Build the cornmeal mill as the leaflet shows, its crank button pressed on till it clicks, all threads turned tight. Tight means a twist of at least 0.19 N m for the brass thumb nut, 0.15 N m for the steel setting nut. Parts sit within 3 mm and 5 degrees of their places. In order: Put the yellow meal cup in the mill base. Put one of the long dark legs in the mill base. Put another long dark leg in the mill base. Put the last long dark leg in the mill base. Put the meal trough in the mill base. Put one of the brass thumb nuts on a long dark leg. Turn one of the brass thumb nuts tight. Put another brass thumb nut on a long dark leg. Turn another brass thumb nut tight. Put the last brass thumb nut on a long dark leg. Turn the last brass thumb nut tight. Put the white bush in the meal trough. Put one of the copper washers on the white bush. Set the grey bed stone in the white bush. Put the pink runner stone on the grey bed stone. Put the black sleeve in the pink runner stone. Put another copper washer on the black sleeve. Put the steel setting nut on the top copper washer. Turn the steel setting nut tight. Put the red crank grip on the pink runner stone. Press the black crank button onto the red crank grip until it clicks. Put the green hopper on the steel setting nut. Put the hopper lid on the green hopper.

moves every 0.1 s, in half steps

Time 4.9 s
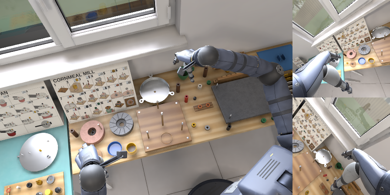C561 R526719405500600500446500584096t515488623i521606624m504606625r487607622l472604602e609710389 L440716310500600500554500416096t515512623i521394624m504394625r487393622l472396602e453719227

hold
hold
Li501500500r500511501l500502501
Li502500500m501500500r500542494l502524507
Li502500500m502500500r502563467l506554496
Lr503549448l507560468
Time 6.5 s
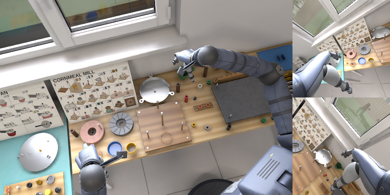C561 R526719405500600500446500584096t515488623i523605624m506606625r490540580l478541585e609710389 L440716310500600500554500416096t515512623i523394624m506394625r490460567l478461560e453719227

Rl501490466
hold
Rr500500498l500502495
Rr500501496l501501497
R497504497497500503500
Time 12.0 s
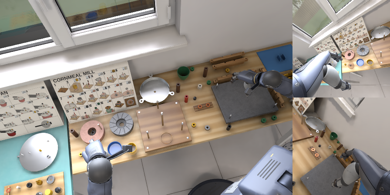C561 R596769411500600500447500585080t515498624i523591626m506595625r490540566l479539560e678761370 L444725318500600500554500416080t515502624i524409626m506405625r490460567l478461560e452720229

R452508588t500512500i501489500m500488500 L522586562t500495500m500505500
R453516586t500512500i500489500m500488500 L522588560t500495500i500501500m500504500
R454522585t500511500i500489500m500488500 L522590557t500490500i499505500m500505500r500500498l501500499
R454526585t500511500i500490500m500488500 L522592554t500498500i499500500m500502500r500500499l501500500e493512523
R456532583t500510500i500495500m500495500 L520594553t500501500i500499500e493512526
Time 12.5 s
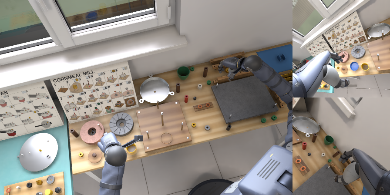C561 R583774435500600499447501585044t515516625i524575626m506576625r490540566l479539560e659766381 L450750334500600500554500416066t515493625i523412626m506412625r490460566l479461560e450723236

R454536582t500502500i500496500m500495500 L519596551e493512532
R455540581t500503500m500497500 L518598546
R457544579t500503499i500496499m500497499 L517598541
R458550578t501516497i499492498m500493498r500500497l500500498 L515602537
R462552573503500500500t500503500i500499500m500498500r500500499l500500499 L512604535500502500500
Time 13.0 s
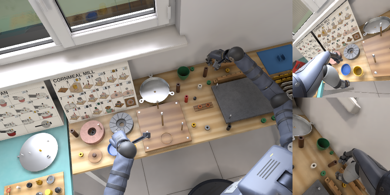C561 R572786457500600499447501584026t516527623i523568624m506570624r490540565l478539559e641768386 L454778346500600499554499416069t515495625i524411626m506411625r490460566l479461560e448729245

R470546559t500497501i500503501m500501501r500500501l501500500 L512604529
R478534540t499493501 L508602521
R490518520r500500501l500500501 L506584511e500526518
R498506506 L503558505e499512510
L500530500
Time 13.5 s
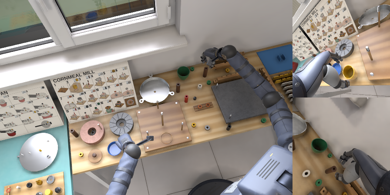C561 R568791464501600500446500584036t515521624i524572626m506572625r490540566l479539560e632767388 L456800350500600499553499415069t515495625i524411626m506411625r490460566l479461560e447736252

hold
hold
hold
L500508500
L499518501
L500532503
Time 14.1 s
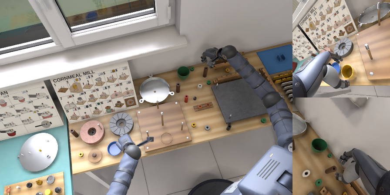C561 R568791464500600500447500585036t515521624i524572626m506572625r490540566l478539560e632768388 L456803350500600500553499415069t515495625i524411626m506411625r490460566l479461560e447738252

L501542501
L500544500
L499540499
L500528500
L500516500501500501500
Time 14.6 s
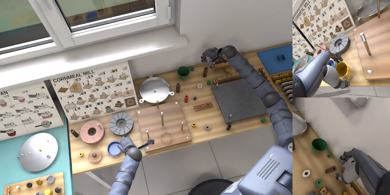C561 R568791464500600500447500585036t515521624i524572626m506572625r490540566l478539560e632768388 L456813350500600499553500415069t515495625i524411626m506411625r490460566l479461560e448742254

hold
hold
hold
L500500500t500492500i500507500m500508500
Lt500489500i500511500m500512500
Lt500490500i500511500
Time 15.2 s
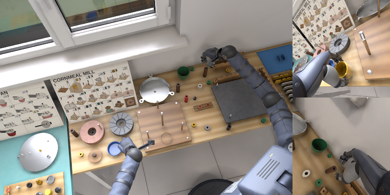C561 R568791464500600500447500585036t515521624i524572626m506572625r490540566l478539560e632768388 L456814350500600500553500415053t515487625i524419626m506420625r490460566l479461560e448743254

Lt500497500i500501500m500501500l500500499
Lt500494499i500500499m500501499r500500498l500500498
Lt500490499i499502500m500503499r500500497l500500497
Li499504500r500500497
Lt501490499i499508500m500508499r500500497l501499497
Li500508499r500500497
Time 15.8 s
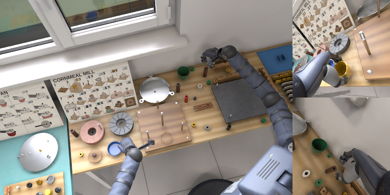C561 R568791464500600500447500585036t515521624i524572626m506572625r490540566l478539560e632768388 L456814350500600500553500415049t515484624i523420626m506421625r490460562l479461556e448743254

Lt501489499r500500497l501499498
Lr500500497l500500498
L500492500t500488498l500500498
L501478499r500499498l500500498
L508460497500506500500
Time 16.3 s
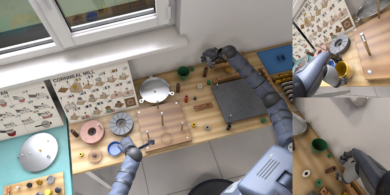C561 R568792464500600500447500585036t515521624i524572626m506572625r490540566l478539560e632768388 L456812350500600500553500415049t515485624i524421625m506422625r491460558l479460553e448742254

L518442492500516500500
L535428488500526500500r499499499l500499499e498468475
L552418487500534500500e497462476
L567418490500536500500
L583430494499536499500r500499499l500499499
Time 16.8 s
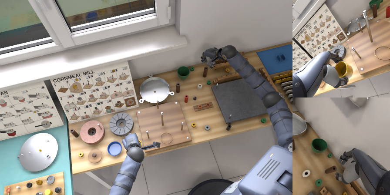C561 R568791464500600500447500585036t515521624i524572626m506572625r490540566l478539560e632767387 L467792348499600500531501405049t515485624i524421625m506422625r490459557l479459551e447734248

L594452503499538499500
R500500500 L601478512499538499500
L601504522500536500500e502498558
L593530534500536500500e506504572
L578554545500538497500e507516573
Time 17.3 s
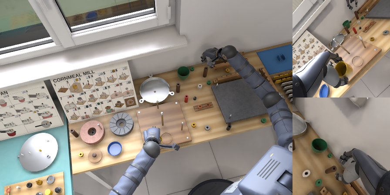C561 R568792464500600500447500585036t515521624i524572626m506572625r490540566l478539560e632768387 L493789352499600500496500400049t515485624i524421625m506422625r490458556l478458551e448732260

L558572552500536497500
L537572549501532499500
L519558538501524501500
L507536525501516501500
L502516510
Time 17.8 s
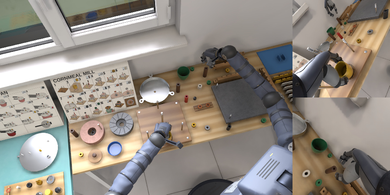C561 R568792464500600500447500585036t515521624i524572626m506572625r490540566l478539560e632768387 L503805363499600500470499405049t515485624i524421625m506422625r490458556l478458551e451739275

hold
L500498500
hold
L499502501
L500504500
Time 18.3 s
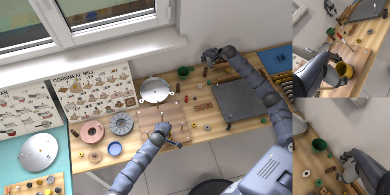C561 R568792464500600500447500585036t515521624i524572626m506572625r490540566l478539560e632768387 L503806364500600500469500405049t515485624i524421625m506422625r490458556l478458551e451740275

L500508500499500499500
L501512501
L500514500
L500510500
hold
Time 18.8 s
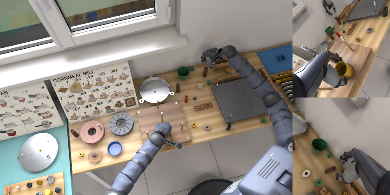C561 R568792464500600500447500585036t515521624i524572626m506572625r490540566l478539560e632768387 L503809364500600499469499405049t515485624i524421625m506422625r490458556l478458551e452741276

hold
hold
L500500500t501494500i500503500m500503500
L500498500t499500500i500501500m500501500
L500488500t500501500i500498500m500499500
L500472497t500502500i500497500m500497500
